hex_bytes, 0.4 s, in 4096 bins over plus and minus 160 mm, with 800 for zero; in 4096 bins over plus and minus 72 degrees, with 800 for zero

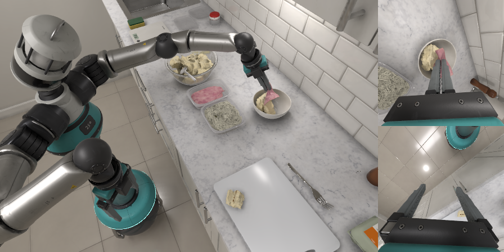R -213 619 245, 0 100 0, 35 0 94, 80. L 253 688 712, 48 88 -3, 87 -48 -6, 3. Camera 812, -6 79 62, 100 8 0

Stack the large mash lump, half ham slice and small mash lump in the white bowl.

8008018008008008000008167A885A800800800FFF
